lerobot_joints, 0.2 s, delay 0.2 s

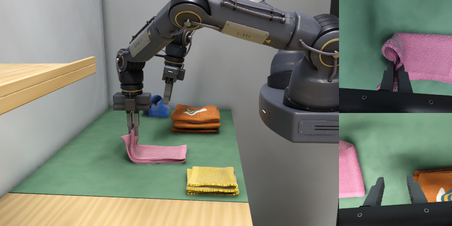R joints 15 49 37 106 106 -51 -113, 491 -120 926, 20 0 -98, -1 -100 0, 41. L joints 4 71 31 70 -59 62 -41, 575 60 860, 1 0 -100, -100 -3 -1, 6. Torso joints 585. Base. Camera 336 1107 1192, 11 -96 -25, -99 -11 -2
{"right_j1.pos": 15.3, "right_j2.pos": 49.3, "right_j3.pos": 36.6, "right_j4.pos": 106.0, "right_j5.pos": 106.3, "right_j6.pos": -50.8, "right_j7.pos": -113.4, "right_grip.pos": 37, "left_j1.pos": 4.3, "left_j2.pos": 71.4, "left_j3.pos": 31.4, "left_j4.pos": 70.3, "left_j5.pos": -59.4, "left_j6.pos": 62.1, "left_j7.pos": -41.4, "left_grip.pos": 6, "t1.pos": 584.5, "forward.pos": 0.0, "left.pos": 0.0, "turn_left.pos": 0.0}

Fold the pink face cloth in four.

{"right_j1.pos": 15.3, "right_j2.pos": 49.3, "right_j3.pos": 36.6, "right_j4.pos": 106.0, "right_j5.pos": 106.3, "right_j6.pos": -50.8, "right_j7.pos": -113.5, "right_grip.pos": 37, "left_j1.pos": 3.9, "left_j2.pos": 62.9, "left_j3.pos": 29.6, "left_j4.pos": 87.9, "left_j5.pos": -66.7, "left_j6.pos": 52.9, "left_j7.pos": -27.8, "left_grip.pos": 4, "t1.pos": 584.0, "forward.pos": 0.0, "left.pos": 0.0, "turn_left.pos": 0.0}
